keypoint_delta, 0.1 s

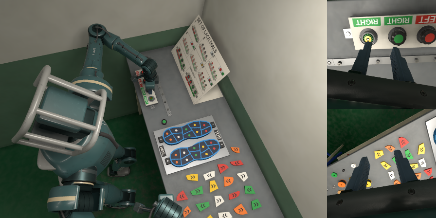R 32 845 26, 0 100 0, -4 0 100, 44. L -42 1077 676, 0 100 1, -3 -1 100, 34. Base. Camera 1156, 3 89 46, 100 -3 0

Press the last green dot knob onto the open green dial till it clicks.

R501501501499499499499499499 L523499455499500510500500491 B500500500
